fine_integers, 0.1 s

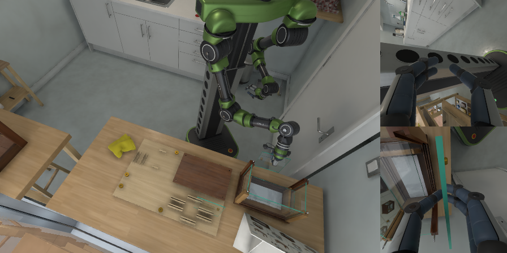R 575 -17 1051, 1 13 -99, -77 63 8, 0, tips 0 -6 145, 12 8 146, -12 8 146. L -9 190 949, -84 -20 -51, 43 33 -84, 22, tips 0 20 145, 12 -18 146, -12 -19 147. Base. Camera 816 -660 2038, -50 24 -83, 34 94 6
57526,-1658,105138,-13141,27742,1803,0,0,-646,14513,1152,821,14586,-1152,836,14585,-934,18961,94856,-11855,-19114,9200,2162,0,1997,14527,1152,-1842,14626,-1152,-1909,14689,0,0,0

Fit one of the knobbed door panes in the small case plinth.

57442,-2066,102642,-12980,28042,1332,0,0,1768,13180,1152,-1272,13459,-1152,-1444,13298,-952,18926,94864,-11853,-19123,9188,2161,0,2091,14533,1152,-1854,14621,-1152,-1858,14682,-1,-3,6
